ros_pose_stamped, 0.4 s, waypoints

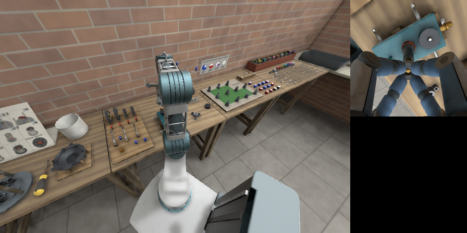R 377 -344 1061, 0 0 -100, -20 -98 0, 15, tips 0 -18 153, 17 0 153, 0 16 152, -17 0 153. Base. Head -54 46. Camera -13 98 1558, 40 -56 -72, -81 -59 0
pose: {position: {x: 0.3771, y: -0.3443, z: 1.0614}, orientation: {x: 0.995, y: -0.098, z: -0.002, w: 0.001}}
gripper: {position: 0.0151}
thumb: {thumb_x: 0.0000, thumb_y: -0.0182, thumb_z: 0.1529}
index: {index_x: 0.0172, index_y: 0.0000, index_z: 0.1529}
middle: {middle_x: 0.0000, middle_y: 0.0160, middle_z: 0.1522}
ring: {ring_x: -0.0168, ring_y: 0.0000, ring_z: 0.1530}
base: {forward: 0.0000, left: 0.0000, turn_left: 0.000}
head: {pan: -0.946, tilt: 0.810}

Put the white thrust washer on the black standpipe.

pose: {position: {x: 0.3769, y: -0.3443, z: 1.0508}, orientation: {x: 0.995, y: -0.098, z: -0.002, w: 0.001}}
gripper: {position: 0.0000}
thumb: {thumb_x: 0.0000, thumb_y: 0.0068, thumb_z: 0.1367}
index: {index_x: -0.0209, index_y: 0.0000, index_z: 0.1218}
middle: {middle_x: 0.0000, middle_y: -0.0200, middle_z: 0.1222}
ring: {ring_x: 0.0211, ring_y: 0.0000, ring_z: 0.1219}
base: {forward: -0.0001, left: 0.0000, turn_left: 0.000}
